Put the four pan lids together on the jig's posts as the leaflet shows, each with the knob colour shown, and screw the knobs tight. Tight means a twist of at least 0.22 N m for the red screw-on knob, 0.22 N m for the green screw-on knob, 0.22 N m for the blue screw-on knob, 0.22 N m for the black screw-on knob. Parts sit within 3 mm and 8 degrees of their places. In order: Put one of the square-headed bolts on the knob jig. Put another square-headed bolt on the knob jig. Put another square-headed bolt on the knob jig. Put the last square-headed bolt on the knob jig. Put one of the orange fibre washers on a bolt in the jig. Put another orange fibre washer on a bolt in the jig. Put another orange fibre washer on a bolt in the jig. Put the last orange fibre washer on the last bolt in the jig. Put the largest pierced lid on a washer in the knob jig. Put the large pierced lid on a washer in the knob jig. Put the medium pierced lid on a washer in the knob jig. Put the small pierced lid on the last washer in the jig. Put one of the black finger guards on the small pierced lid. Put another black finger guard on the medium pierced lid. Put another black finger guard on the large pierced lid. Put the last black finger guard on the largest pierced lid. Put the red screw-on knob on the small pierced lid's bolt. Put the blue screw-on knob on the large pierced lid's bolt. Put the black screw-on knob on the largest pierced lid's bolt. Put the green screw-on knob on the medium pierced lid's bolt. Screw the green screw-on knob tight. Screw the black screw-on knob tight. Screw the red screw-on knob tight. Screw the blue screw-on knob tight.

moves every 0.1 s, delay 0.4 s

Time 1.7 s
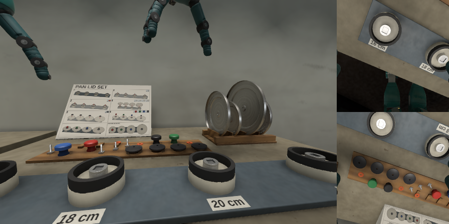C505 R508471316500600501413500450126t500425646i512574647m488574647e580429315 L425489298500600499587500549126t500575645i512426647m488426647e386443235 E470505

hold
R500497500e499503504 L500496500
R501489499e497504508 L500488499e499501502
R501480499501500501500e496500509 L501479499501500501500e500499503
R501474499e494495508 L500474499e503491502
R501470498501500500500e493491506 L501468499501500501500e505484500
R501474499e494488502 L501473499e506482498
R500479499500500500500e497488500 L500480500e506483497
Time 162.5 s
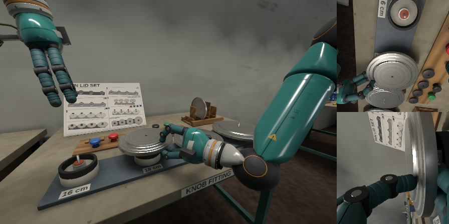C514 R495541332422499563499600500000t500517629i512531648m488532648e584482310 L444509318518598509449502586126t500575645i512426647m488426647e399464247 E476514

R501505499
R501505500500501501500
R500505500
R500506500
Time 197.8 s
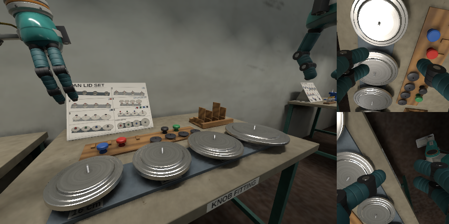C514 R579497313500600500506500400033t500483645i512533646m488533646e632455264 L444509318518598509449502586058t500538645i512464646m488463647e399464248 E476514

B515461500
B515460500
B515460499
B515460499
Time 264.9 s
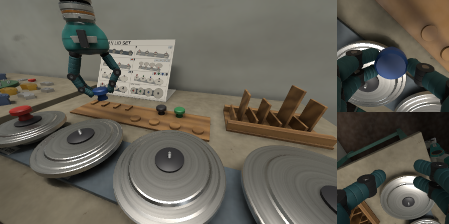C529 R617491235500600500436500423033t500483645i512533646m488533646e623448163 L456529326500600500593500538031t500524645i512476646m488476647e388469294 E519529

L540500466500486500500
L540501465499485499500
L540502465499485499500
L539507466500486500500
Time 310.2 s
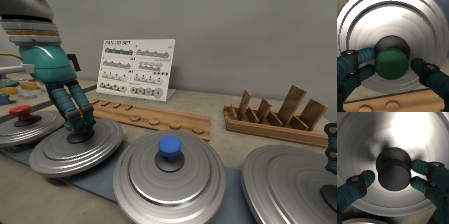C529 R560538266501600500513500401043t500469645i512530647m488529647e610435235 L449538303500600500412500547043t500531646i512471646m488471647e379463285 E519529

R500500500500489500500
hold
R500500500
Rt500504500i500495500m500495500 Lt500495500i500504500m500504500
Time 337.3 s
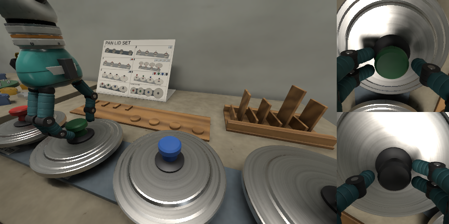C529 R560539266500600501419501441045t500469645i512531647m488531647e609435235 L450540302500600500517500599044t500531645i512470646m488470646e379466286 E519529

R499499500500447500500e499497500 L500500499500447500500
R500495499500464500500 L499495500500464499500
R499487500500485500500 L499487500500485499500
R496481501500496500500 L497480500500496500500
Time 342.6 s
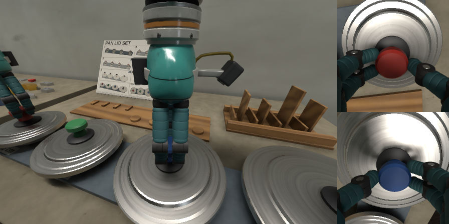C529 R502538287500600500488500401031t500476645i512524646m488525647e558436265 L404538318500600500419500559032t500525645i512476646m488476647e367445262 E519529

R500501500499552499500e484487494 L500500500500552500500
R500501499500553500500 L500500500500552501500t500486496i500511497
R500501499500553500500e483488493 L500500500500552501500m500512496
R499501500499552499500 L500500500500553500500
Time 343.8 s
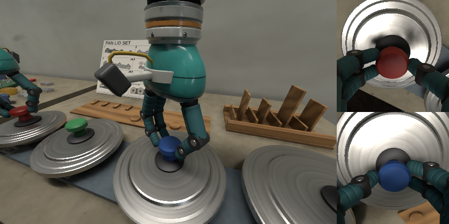C529 R502538287499600499441500580031t500476645i512524646m488525647e542423259 L404538318501600500599499514031t500525645i512476646m488477647e367445262 E519529

R500501500500553499500e500500500 L500500500500552500500
R500501500499552500500e498500500 L500500499500552500500
R500501500499552500500e498500500 L500500499500552500500
R500501500499552499500e499502501 L500500500500552500500
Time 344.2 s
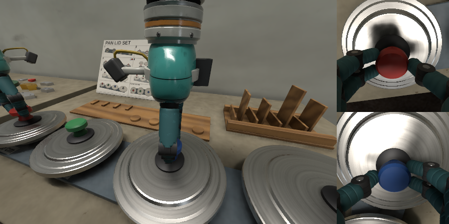C529 R502538287499600499516501599031t500476645i512524646m488525647e542423259 L404538318501600500580499439031t500525645i512476646m488477647e367445262 E519529

R500501500499552499500e498499499 L500500500500552501500
R499501500499553499500 L499500500500549501500
R499502500500553499500 L500501500500531500500
R500502500500549499500 L500500500500511500500
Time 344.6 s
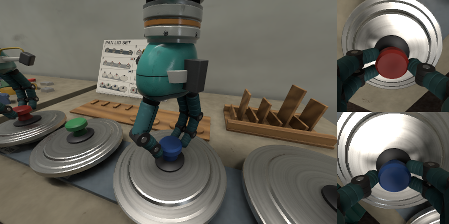C529 R502538287499600500582501558031t500476645i512524646m488525647e542422259 L404538318501600499513499401031t500525645i512476646m488477646e367445262 E519529

R500501500500530500500
R500501500500511500500
L500500500
hold
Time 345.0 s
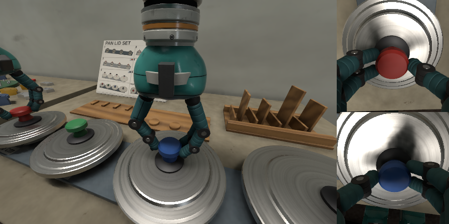C529 R502538287500600500599500483031t500476645i512524646m488525647e537421257 L404539318500600500458500409031t500525645i512476646m488477646e367445262 E519529

Rt500511497i500492498m500490497 Lt500489497i500508498m500509498
R500501499500498500500t500504499i500497499m500497499 L500500500500498500500t500496499i500503499m500503499
R500501499500493501500t500499500i500501500m500501500 L500500500500494500500t500501500i500499500m500499500
R500501499500475501500t500498500i500502500m500502500 L500500500500476499500t500502500i500498500m500498500
R500501499500456500500t500497500i500503500m500503500 L500500500500456499500t500503500i500497500m500497500
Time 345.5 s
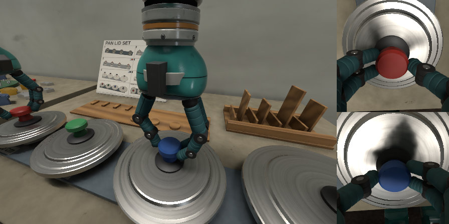C529 R502538287500600500594500465031t500476645i512524646m488525647e534420256 L404538318500600500458500409031t500525645i512476646m488477646e367445262 E519529

R500500500500447500500t500497500i500503500m500504500e520510509 L501500500500447500500t500503500i500497500m500497500
R500500500501446501500t500497500i500503500m500503500 L501500500500446500500i500497500
R501500500501447501500i500502500 L500500500500446499500m500498500
R501499500500447501500e520511507 L500500500500446499500t500501500
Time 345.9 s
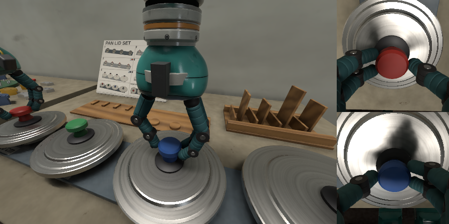C529 R502538287499600500598501481035t500474645i512525646m488526647e536421257 L404538318500600500473500404035t500527645i512475646m488475647e367445262 E519529

R501500500500447501500t500499500 L501501500500446500500m500499500
R500500500501447501500 L501500501500446500500t500501500
R500500500501447501500e516513505 L500500501500446500500
R501500500501447500500 L500500500500446499500
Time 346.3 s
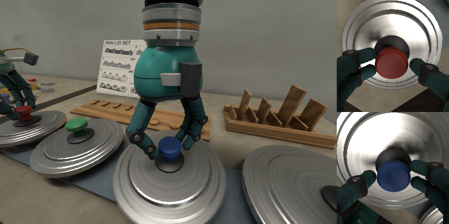C529 R502538287499600500581501558041t500471645i512529646m488530647e546425261 L404538318501600500552499415041t500529645i512472647m488472647e367445262 E519529

R501500500501447500500e513512504 L500500500500446499500
R501501500500447501500 L500501501500446500500
R501500500500446501500e512513504 L500500501500445500500
R501499501501447500500i500501500 L500500500500446499500
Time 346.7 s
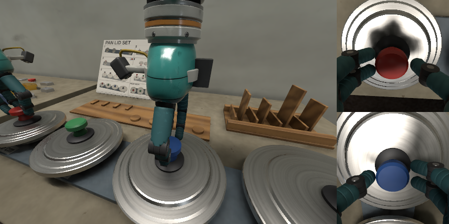C529 R502538286499600500514501599042t500470645i512529646m488530647e554431264 L404538318501600500598499479042t500530645i512471647m488471647e367445262 E519529

R500500500501447500500e508511503 L499500500500446499500
R500500500500447501500 L499500500500446500500
R500500500500446501500e507511502 L499500501500445500500
R500500501501446501500 L500500501500445499500
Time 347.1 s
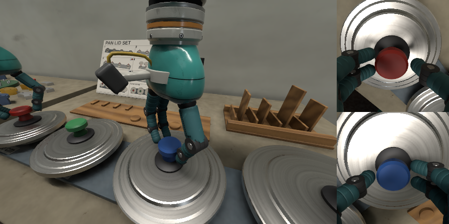C529 R502538287499600499438500578042t500470645i512529646m488530647e560437265 L404538318501600500581499558042t500530645i512471647m488471647e367445262 E519529

R500500501501447500500e504508501 L500500500500446499500
R500501501500447500500 L499501499499446500500
R499500501500447501500e503507501 L499500500499447500500
R500501500501447501500 L500501500500446500500
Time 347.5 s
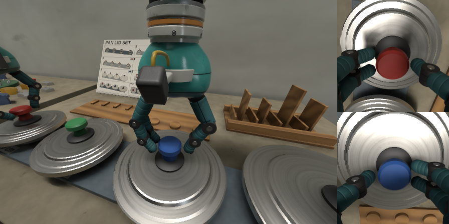C529 R502538287499600499400499509043t500470645i512530646m488530647e563442267 L404538318500600501512499599042t500530645i512471647m488471647e368445262 E519529

R500499500501446501500 L500500499500445500500
R500500500501447501500e503507501 L500500499500446499500
R499500501501447501500 L500499500500446499500
R499500500501447500500 L500500500500446500500
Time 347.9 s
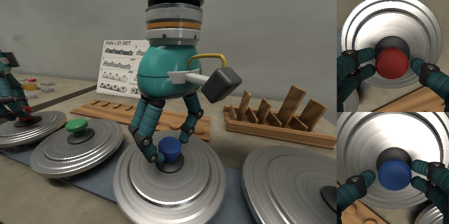C529 R502539287499600499425499434043t500470645i512530646m488530647e565446267 L404539318500600500436500577042t500530645i512471647m488471647e367445262 E519529

R499500499501447500500e502505501 L500500499500446500500
R500500499501446501500 L500500499500450500500
R500500500500446501500e502504500 L500500500500468500500
R500500500500450500500 L500500500
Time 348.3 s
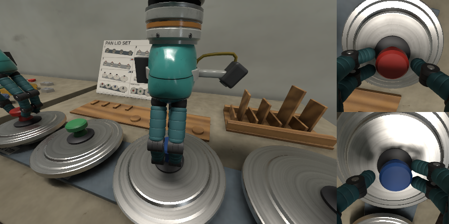C529 R502538287499600499496499400043t500470645i512530646m488530647e567450267 L404538318500600500400500505042t500530645i512471647m488471647e367445262 E519529

R499500500501469500500
hold
R500500500
hold
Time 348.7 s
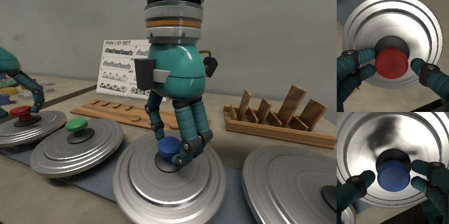C529 R502538287499600500570500429043t500470645i512530646m488530647e568452268 L404538318500600500419499441042t500530645i512471647m488471647e367445262 E519529

Rt500504500i500496500m500496500 Lt500496500i500504500m500505500
Rt500505500m500495500 Lt500495500i500505500
R500500500499502500500i500496500m500495500 L500500500500502500500m500506500
R500500500499504500500t500505500i500496500m500495500 L500500500500504500500t500495500i500505500m500506500
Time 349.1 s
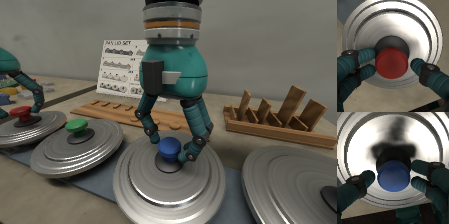C529 R502538287500600500587500450043t500470645i512530646m488530647e568453268 L403538318500600500420500440042t500530645i512471647m488471647e367445262 E519529

R500500500500505500500t500499500i500496500m500498500 L500500500500505500500t500498499i500502499m500503499
R500500500500507500500t500499500i500496500m500499500 L500500500500507500500t500492498i500506499m500506498
R500500500500513500500t500503499i500499500m500497499 L500500500500512500500t500486495i500510497m500510496
R500500500500528500500t500511497i500496499m500493498 L500500500500529500500t500484495i500511497m500511496
R500500500500544499500t500514496i500494498m500491497e497494500 L500500500500545500500i500512497m500512497
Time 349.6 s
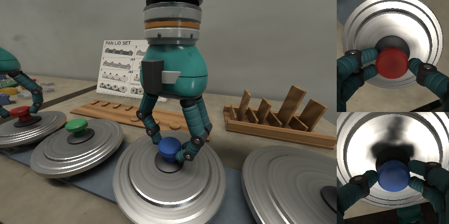C529 R502538287499600499585500448035t500474646i512525646m488526647e568453268 L404538318500600500418500443035t500527646i512475647m488475647e367445262 E519529

R500500501499550499500t500512497 L500500501500551500500m500512497
R500500500499552499500i500493498m500490497e497494499 L500500501500553500500
R500500500499553499500 L500500501500554501500i500511497
R500500500500553499500i500492498e497493499 L500500500500554501500
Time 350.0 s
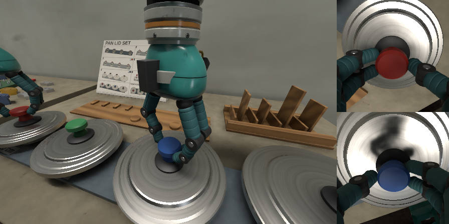C529 R502538287499600500570500428033t500474645i512524646m488525647e568453268 L403539318500600500406500465032t500525645i512476646m488476646e367445262 E519529

R501500500500552500500t500512496m500489497 L500500500500554500500
R501500500499552500500e498492499 L500500500500553500500
R500500500499552499500i500491497m500488497 L501500500500553500500
R500500500499552499500t500512496 L501500500500553500500
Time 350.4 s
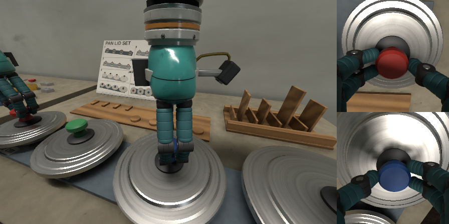C529 R502539287500600499500499400032t500476645i512524646m488525647e567451267 L403539318500600500409500542032t500525645i512476646m488476647e367446262 E519529

R500500500500552500500t500513496e496492499 L501500500500553501500
R500500500500553499500 L501500500500553501500
R500500500499553499500e494491499 L500500500500553500500
R500500500499553500500 L500500500500554500500
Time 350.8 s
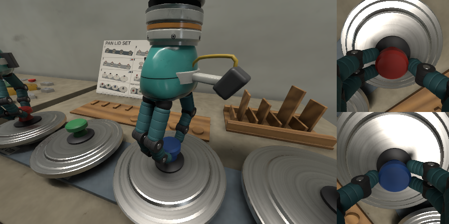C529 R502539287500600499429499430032t500476645i512524646m488525647e566447267 L404539318500600500468500595032t500525645i512476646m488476647e367445262 E519529

R500501500500552500500e494490498 L500500500500554500500
R500501499499551499500 L501500500500553500500
R499500499499552499500t500514495i500490497m500487496e491490498 L500500500500553500500
R499501500500552500500 L500500499500553500500
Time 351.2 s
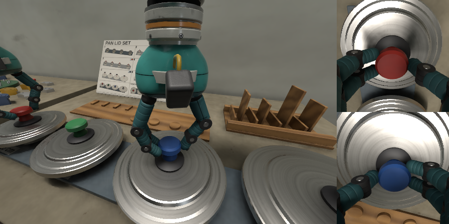C529 R502538287500600499400500502031t500476645i512524646m488525647e564443267 L404539318500600500545500589032t500525645i512476646m488476647e368445262 E519529

R500501500500552500500e491488497 L500500499500554500500
R500501500499552499500 L500500499500553500500
R500501500499552499500 L500500500500553500500
R500501500500553499500e487486495 L500500500500554500500
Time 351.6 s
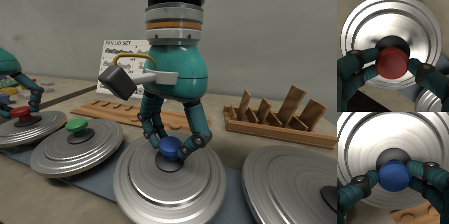C529 R502538286499600499431500572031t500476645i512523646m488525647e561439266 L404539318501600500596499528032t500525645i512476646m488476647e367445262 E519529

R500501500500552499500 L500500500501553500500
R500501500500552499500e484487495 L500500499501553500500
R500501500499552500500 L500500499500553501500
R500501500499553500500e482487494 L500500500500554501500
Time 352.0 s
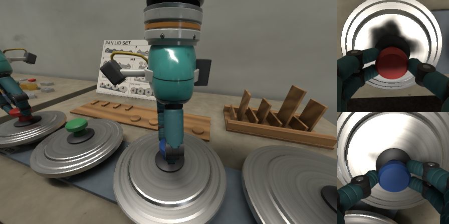C529 R502538286499600499503501600031t500476645i512523646m488525646e557434265 L404539318501600499586499450032t500525645i512476646m488476647e368445262 E519529

R500501500499552499500 L500500500500553500500
R499501500500552499500 L499500500500550500500
R499501500500552499500 L499500500500531500500
R500502500499548499500e478491492 L500500500500511501500
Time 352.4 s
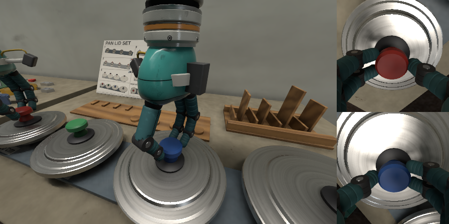C529 R502539287499600500574501568031t500476645i512523646m488525646e550429263 L404539318501600500523500403032t500525645i512476646m488476647e368445262 E519529

R500502500499531500500
hold
hold
hold
